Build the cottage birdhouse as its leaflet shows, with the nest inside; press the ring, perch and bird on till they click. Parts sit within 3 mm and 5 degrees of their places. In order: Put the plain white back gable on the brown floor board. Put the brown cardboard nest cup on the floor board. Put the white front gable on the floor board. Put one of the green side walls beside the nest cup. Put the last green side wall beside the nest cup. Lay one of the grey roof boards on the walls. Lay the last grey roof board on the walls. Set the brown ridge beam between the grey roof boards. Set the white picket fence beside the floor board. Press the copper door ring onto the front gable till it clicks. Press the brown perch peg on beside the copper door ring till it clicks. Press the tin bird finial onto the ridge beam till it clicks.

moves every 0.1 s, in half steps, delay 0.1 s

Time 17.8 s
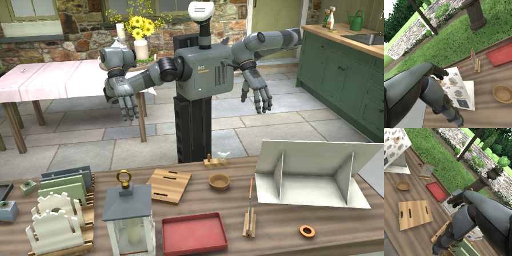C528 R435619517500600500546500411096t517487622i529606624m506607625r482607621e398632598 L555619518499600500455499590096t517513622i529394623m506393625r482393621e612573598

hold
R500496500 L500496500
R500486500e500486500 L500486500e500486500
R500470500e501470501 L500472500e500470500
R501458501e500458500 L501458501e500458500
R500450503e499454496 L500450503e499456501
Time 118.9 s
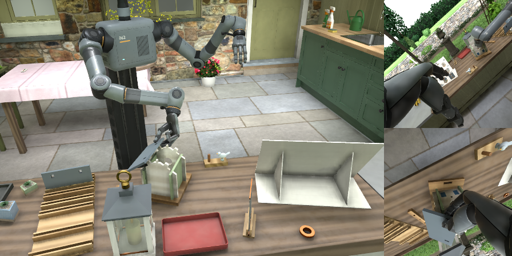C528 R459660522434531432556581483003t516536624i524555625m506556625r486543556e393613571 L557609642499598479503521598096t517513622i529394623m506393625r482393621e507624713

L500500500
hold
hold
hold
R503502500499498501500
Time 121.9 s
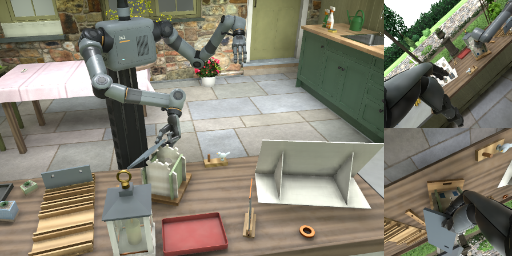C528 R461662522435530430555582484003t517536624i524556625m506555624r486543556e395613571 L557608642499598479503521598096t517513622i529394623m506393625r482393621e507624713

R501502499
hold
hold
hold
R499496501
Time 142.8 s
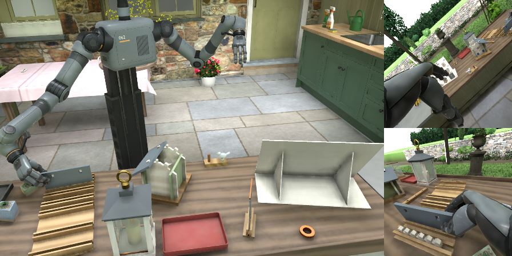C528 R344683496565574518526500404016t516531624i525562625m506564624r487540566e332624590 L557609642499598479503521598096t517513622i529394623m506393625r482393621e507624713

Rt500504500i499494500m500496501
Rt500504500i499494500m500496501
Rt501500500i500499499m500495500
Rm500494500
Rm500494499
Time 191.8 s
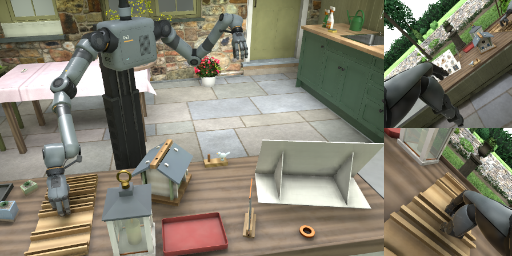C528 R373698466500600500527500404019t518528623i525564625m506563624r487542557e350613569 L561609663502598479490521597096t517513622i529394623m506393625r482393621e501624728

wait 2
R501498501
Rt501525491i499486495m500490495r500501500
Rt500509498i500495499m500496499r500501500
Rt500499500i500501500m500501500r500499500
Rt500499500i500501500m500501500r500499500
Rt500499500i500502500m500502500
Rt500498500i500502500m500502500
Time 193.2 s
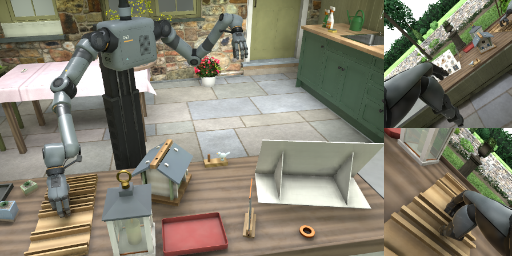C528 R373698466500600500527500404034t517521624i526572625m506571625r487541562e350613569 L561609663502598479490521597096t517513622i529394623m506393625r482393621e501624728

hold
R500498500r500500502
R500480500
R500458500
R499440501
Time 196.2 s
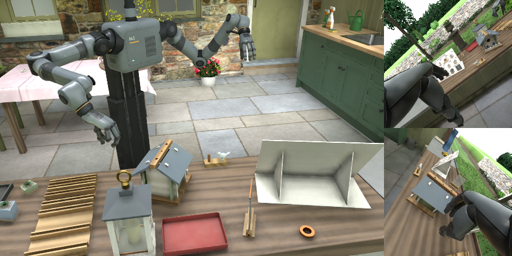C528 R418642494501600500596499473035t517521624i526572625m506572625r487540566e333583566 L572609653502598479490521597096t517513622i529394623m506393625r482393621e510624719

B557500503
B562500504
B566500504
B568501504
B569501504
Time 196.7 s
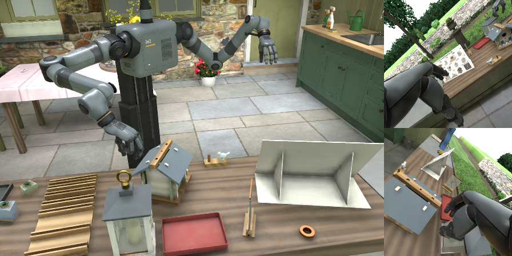C528 R444642471501600500596499474035t517521624i526572625m506572625r487540566e357583543 L596609632503598479489521597096t517513622i529394623m506393625r482393621e533624698

B569500502
B569500500
B567500502
B564500504
B560500503
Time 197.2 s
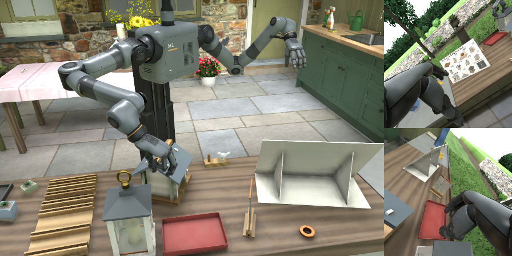C528 R473642445501600500597499475035t517521624i526572625m506572625r487540566e386583517 L624609608503598479487521597096t517513622i529394623m506393625r482393621e560624674

B555500503
B548500503
B542500502
B535500502
B526500501
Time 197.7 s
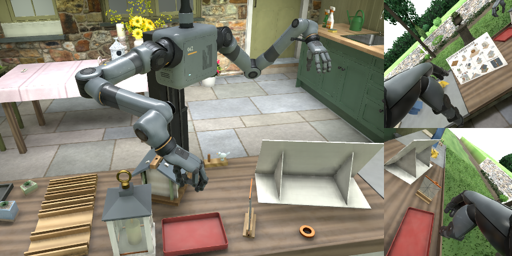C528 R495642427501600500597499476035t517521624i526572625m506572625r487540566e409583496 L644609592503598479487521597096t517513622i529394623m506393625r482393621e581624655

B517500501
B509500500
B503500504
B500500514
B499500530
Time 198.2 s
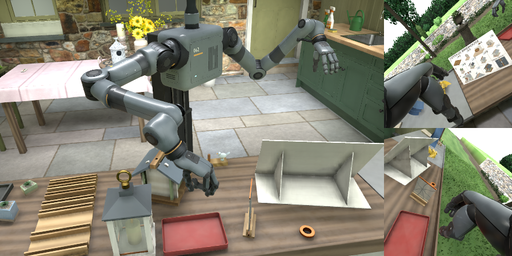C528 R502642423501600500597499477035t517521624i526572625m506572625r487540566e416583490 L649609589503598479486521597096t517513622i529394623m506393625r482393621e587624650

R504500502 L503500503 B499500546
R508500500 B500500558
L504502504 B500500566
B500500570
R499500501500498500500 L497500503 B500500572
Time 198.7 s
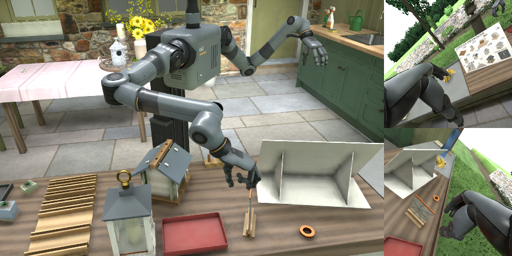C528 R536642429501600500600499496035t517521624i526572625m506572625r487540566e436583479 L647609621507598480467521592096t517513622i529394623m506393625r482393621e576624667

B500500570
R499500501 B500500564
B500500555
B500500544
R497500497 L500498497 B500500531
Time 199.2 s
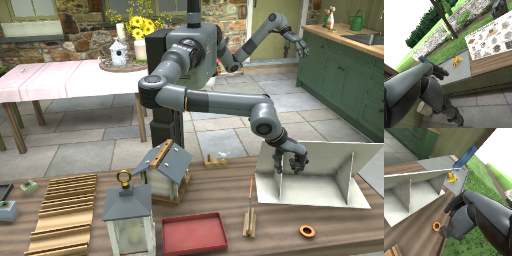C528 R575642446501600501598499521035t517521624i526572625m506572625r487540566e467583470 L637609659512598482446521581096t517513622i529394623m506393625r482393621e555624686

L499498496 B500500515
R496500496500502500500 L500498494
hold
R499500499
hold
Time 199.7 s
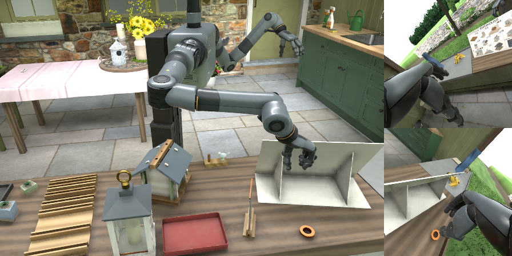C528 R580642449501600501597499524035t517521624i526572625m506572625r487540566e474583469 L634608664512598483443521579096t517513622i529394623m506393625r482393621e550624690

hold
hold
hold
hold
R507522490t500498500i500502500m500503500
R516546482t500492500i501508500m500508500
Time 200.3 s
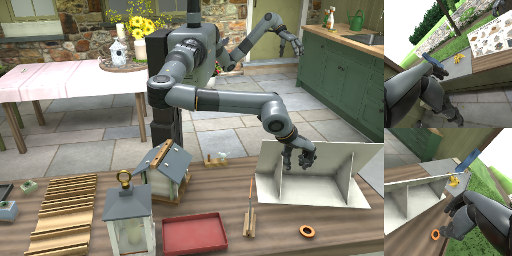C528 R580642449501600501597499524035t517521624i526572625m506572625r487540566e473583469 L634609664512598483443521579096t517513622i529394623m506393625r482393621e550624690

R525570474t500487500i501513500m500513500
R530586467t500487500i501513500m500513500
R533596465
R533600465
R530592467
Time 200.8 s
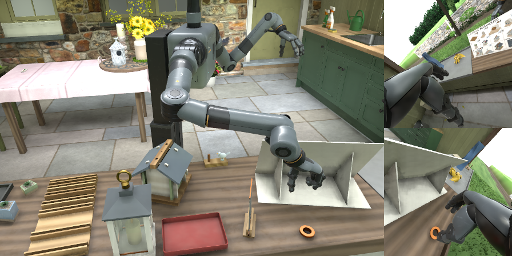C528 R587661442501600501597499524064t517507624i527587625m506587625r487540566e485596469 L634609664512598483443521579096t517513622i529394623m506393625r482393621e550624690

R527582470
R521562478
R513542485
R506522492
hold
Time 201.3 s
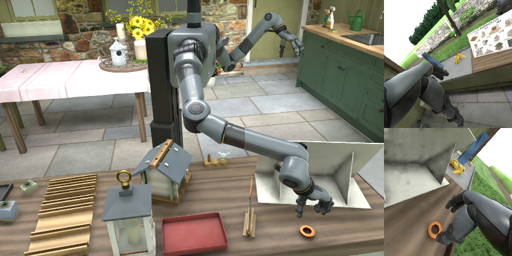C528 R594680435501600501597499525066t517506624i527588625m506588625r487540566e501608474 L634609664512598483443521579096t517513622i529394623m506393625r482393621e550624690

hold
hold
hold
R497518497
R495536494
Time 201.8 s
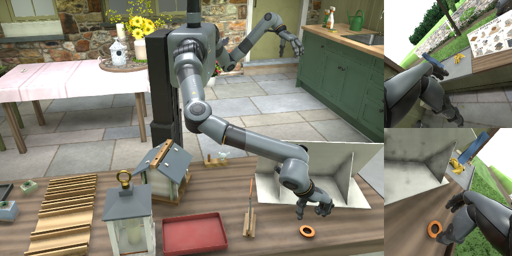C528 R594682435501600500597499524066t517506624i527588625m506588625r487540566e501608474 L634609664512598483443521579096t517513622i529394623m506393625r482393621e550624690

R496546496
R499548496
R499548499
R500544500
R500536500
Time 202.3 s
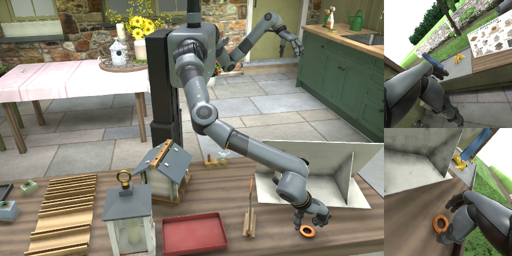C528 R593694433501600501597499524066t517506624i527588625m506588625r487540566e508613478 L634609664512598483443521579096t517513622i529394623m506393625r482393621e550624690

R500524500
R500512500
hold
hold
hold
R500502500
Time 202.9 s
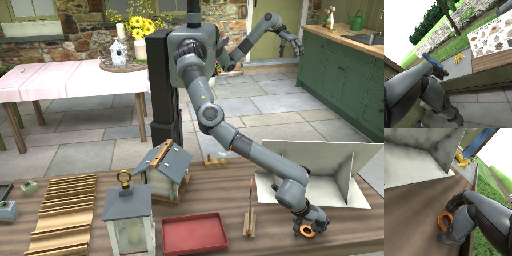C528 R593699434501600500597499524066t517506624i527588625m506588625r487540566e513614480 L634609664512598483443521579096t517513622i529394623m506393625r482393621e550624690

R497504500
R497506500
R500506500
R500506500i500500499
R500500500
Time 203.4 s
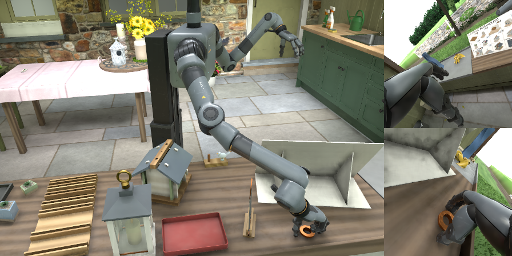C528 R593700433502600500597498524066t517506624i527588625m506588625r487540566e513614480 L634608664512598483443521579096t517513622i529394623m506393625r482393621e550624690

hold
hold
hold
hold
hold
R500496500
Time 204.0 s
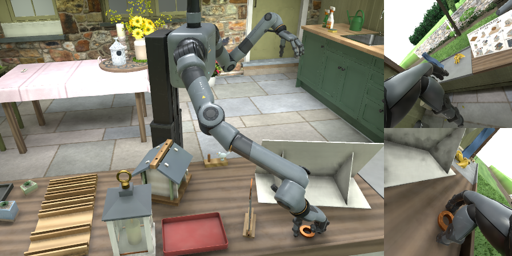C528 R593700433501600500597499524066t517505624i527588624m506588625r487540566e513614480 L634609664512598483443521579096t517513622i529394623m506393625r482393621e550624690

R500490500t500502500i500496500m500497500
Rt500504500i499494500m500495500
Rt500504500i499494500m500495500
Rt500504500i499494500m500495500
Rt500504500i500495500m500495500
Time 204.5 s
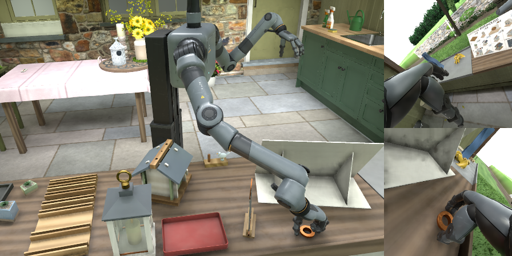C528 R593699433501600500597499524057t517509624i527582624m506583625r487540566e512614480 L634608664512598483443521579096t517513622i529394623m506393625r482393621e550624690

Rt500504500i500495500m500495500
Rt500504500i500495500m500495500
Rt500504500i500495500m500494500
Rt500504500i500496500m500495500
Rt500499500i500501500m500495500
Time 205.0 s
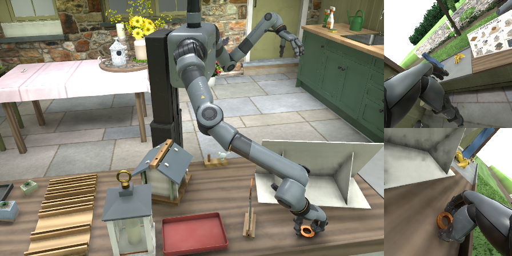C528 R593699433501600500597499524045t517513624i526575625m506575625r487540566e512614480 L634609664512598483443521579096t517513622i529394623m506393625r482393621e550624690

Rt500501500i500499500m500499500
Rt501510499i500496500m500496499r500500499
Rt501519497i499492498m500493497r500500497
Rt502523496i499490498m500490497
R500496500i499490498r500500497
R500482500t502522496i499488498m500489497r500500497
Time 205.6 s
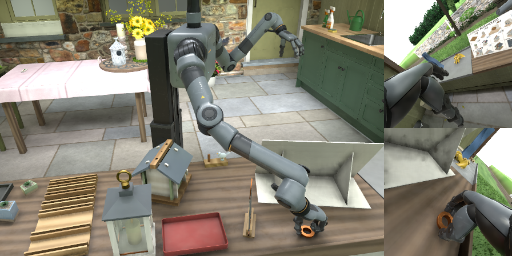C528 R593699433501600500597499524042t517515623i526574624m506573625r487540564e512614480 L634609664512598483443521579096t517513622i529394623m506393625r482393621e550624690

R499462499r500500497
R497440500r500500497
R498426507
R496406517502498496500r500501497
R495390527503496494500
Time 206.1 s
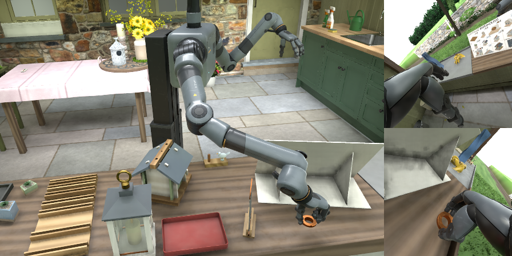C528 R593687434501600500597499524042t517515624i526574624m506573625r487540560e503611476 L634609664512598483443521579096t517513622i529394623m506393625r482393621e550624690

R493382536503494494500e436448475
R492382545503492494500r500501499e442444478
R491386549505492493500e447446484
R492388551505490493500
R491388552505490493500
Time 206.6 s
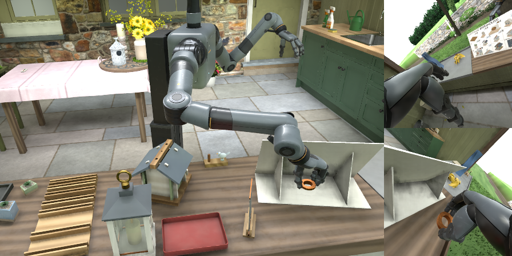C528 R591653446507600502595492530042t517515624i526574624m506573625r487542557e485597470 L634609664512598483443521579096t517513622i529394623m506393625r482393621e551624690

R491390555505490490500
R489390556505490490500
R488392558506490492500
R489398556506490492500
R491406552505490493500
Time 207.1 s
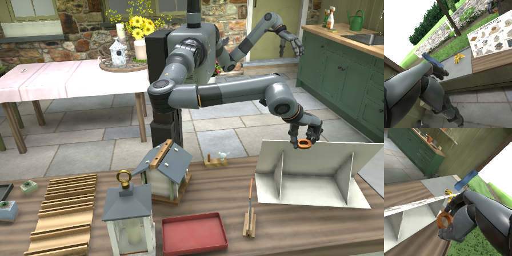C528 R588623461515599506591484539042t517515624i526574624m506573625r487542557e475587469 L634609664512598483443521579096t517513622i529394623m506393625r482393621e551624690

R493426539503492494500e490488501
R494448529503494494500
R497474514
R500492503
hold
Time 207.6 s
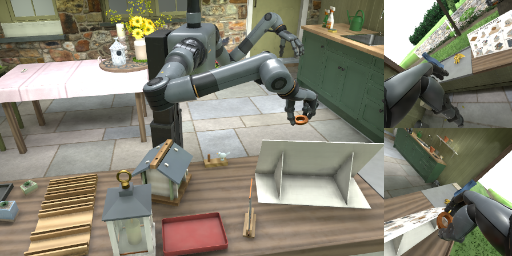C528 R586609470519598509588479543042t517515624i526574624m506573625r487542557e472585469 L634609664512598483443521579096t517513622i529394623m506393625r482393621e550624690

hold
hold
hold
B499500498
B497500492
B494500484
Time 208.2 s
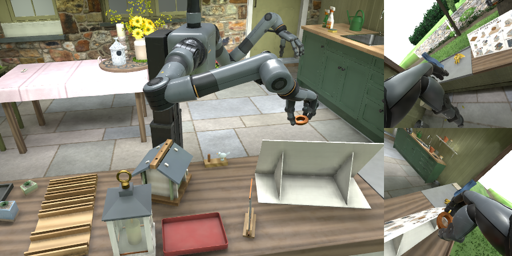C528 R586609469519598509588479543042t517515624i526574624m506573625r487542557e472585469 L634609664512598483443521579096t517513622i529394623m506393625r482393621e550624690

B491500474
R493498498 L497498497 B488500465
B485501458
B482501451
L497498500 B480501445
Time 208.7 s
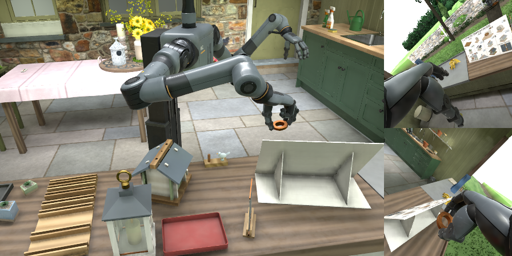C528 R563609460520598507592479532042t517515624i526574624m506573625r487542557e453585473 L635609647510598481453521586096t517513622i529394623m506393625r482393621e555624684

R497498500 B478501440
B476502434
B474502429
L499498499 B472502425
R496500501 B471502423
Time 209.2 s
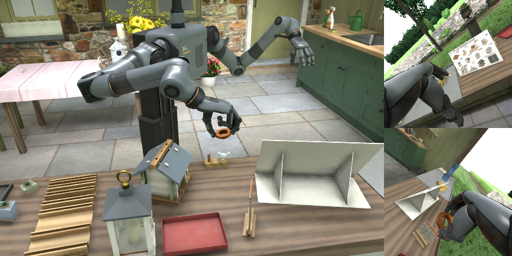C528 R515609450521598502597479508042t517515624i526574624m506573625r487542557e413585490 L631609614505598480475521595096t517513622i529394623m506393625r482393621e562624671

B471502419
B471503418
B470503418
B470503420
B470502423
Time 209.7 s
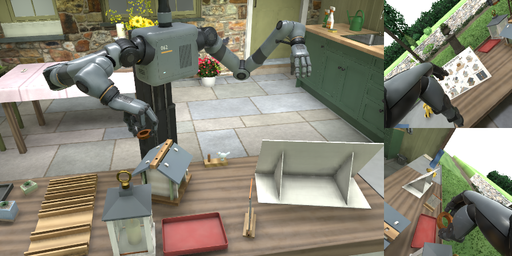C528 R453609456520598495595479478042t517515624i526574624m506573625r487542557e369585524 L614609575499598479506521598096t517513622i529394623m506393625r482393621e566624650

B471502425
B473502427
B475502429
B476502434
R501500499 B478502441
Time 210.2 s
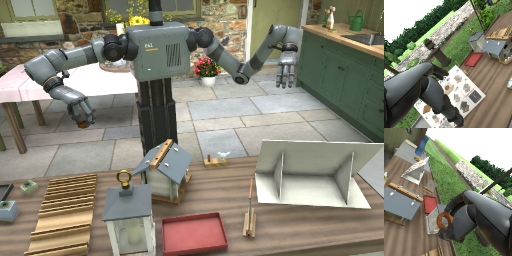C528 R401609477518598489585479452042t517515624i526574624m506573625r487542557e339585567 L589608547493598480533521592096t517513622i529394623m506393625r482393621e564624632

R503498500 B480502448
L503502503 B483501455
R504500499 L504502502 B486501462
B488501468
B491501475
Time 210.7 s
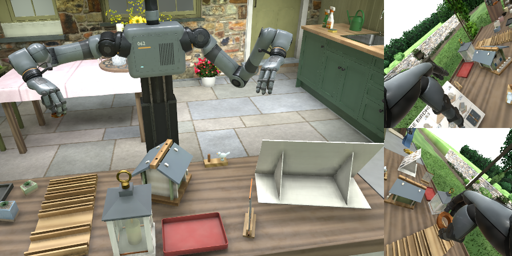C528 R372609498516598486575479438042t517515624i526574624m506573625r487542557e327585600 L570608533490598482549521585096t517513622i529394623m506393625r482393621e560624621

R501500499 L501500499 B494501484
R503500497 L501500501 B498501493
hold
hold
R501500499t501522496r500501499
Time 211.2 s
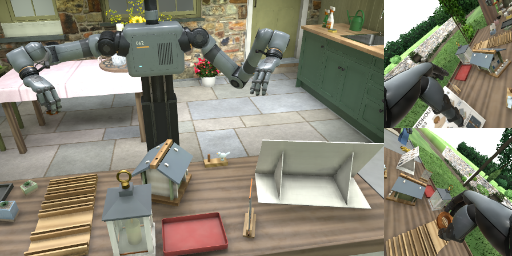C528 R367609503516598486573479435042t517515624i526574624m506573625r487542557e325585609 L565608531489598482552521583096t517513622i529394623m506393625r482393621e558624618

hold
hold
hold
hold
hold
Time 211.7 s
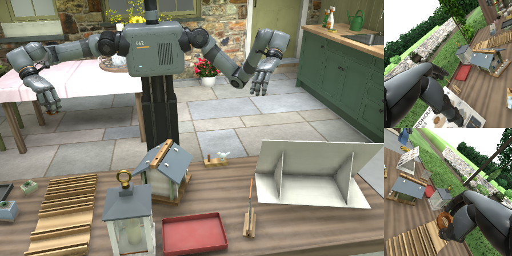C528 R367609503515598486573479435042t516515624i526574624m506573625r486543556e324585609 L565608531489598482552521583096t517513622i529394623m506393625r482393621e558624618

B500500500
Lr500505501
Lr502527499
Lr505559478
Lr504558453
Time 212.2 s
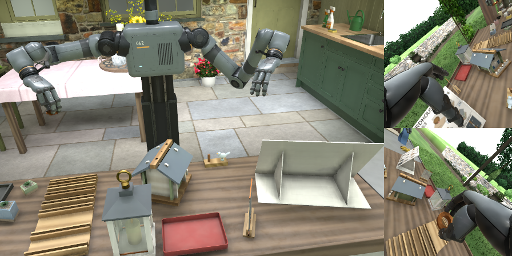C528 R367609503515598486573479435042t516515624i526574624m506573625r486543556e324585609 L565609530489598482552521583096t517513622i529394623m506393625r484413621e558624618

Lr502533450
hold
Lr500500490
Lr500500497
R494494503501500501500 L490502498499504499500t500496501i500504501m500504500r500500498
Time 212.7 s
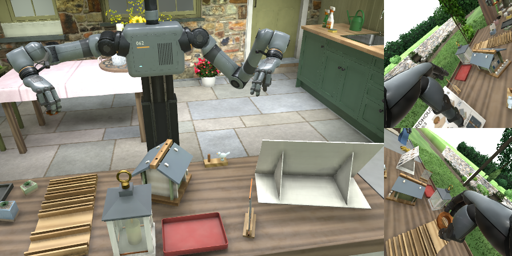C528 R367609503515598486573479435042t516515624i526574624m506573625r486543556e324585609 L565609530489598482552521583096t517513622i529394623m506393625r487460568e558624618

R479484506504504504500 L466512493497512497500t500490502i499509501m500510500
R464492514508506512500 L440522488495522494500t500490501i499511501m500512500
R455532531513506518500 L414530484493532490500t500488501i499512500m500512500
R457572545516504521500 L398534480492538488500t500488500i499511500m500512500
R467594552516502521500 L389536477492540488500t500489500i499511500m500512500
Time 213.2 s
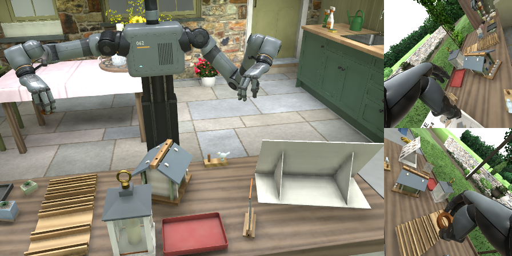C528 R359612508505600493571491431042t516515624i526574624m506573625r486543556e324583611 L551614527491598480568521570075t517499624i528409625m506408625r487460567e556626617

R482602554515500522500e500500538 L386538477491540490500t500489500i499511500m500512500
R499606555515496525500 L388540478491540490500t500498500i500501500m500501500
R513606556513492526500t503522496 L391540478491542490500t500488499i500505500m500504499r500500498e474510472
R526604555512488527500 L391538478491542490500t500499500m500504500r500501500e475508466
R539602554510484529500 L389538477491540490500t500497500r500500501e476504462
